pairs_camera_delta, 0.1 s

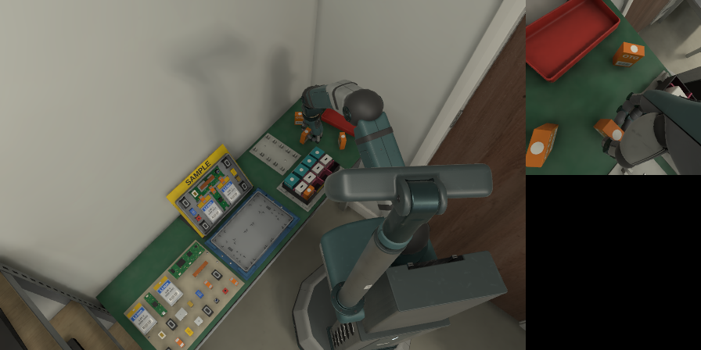R 164 -181 1537, -45 10 89, 68 68 27, 14, tips 17 46 120, 23 74 101, 5 77 107. Base. Camera 2134, -5 -49 -87

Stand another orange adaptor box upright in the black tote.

position x=-1 y=-11 z=-30 grip=-14 thumb thumb_x=+1 thumb_y=+8 thumb_z=-4 index index_x=+0 index_y=-1 index_z=+0 middle middle_x=+0 middle_y=-2 middle_z=+0 | base forward=+0 left=+0 turn_left=+0.0
